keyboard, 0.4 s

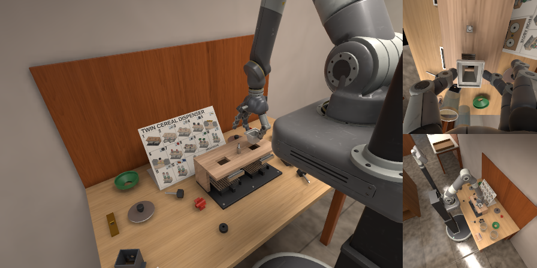R 201 458 827, 0 100 2, -54 -2 84, 53, tips 0 -39 176, 30 98 176, 0 37 178, -30 99 175. Base. Camera 678, -4 48 88, 100 8 0

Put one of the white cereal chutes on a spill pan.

> a2 f14 s7 x15
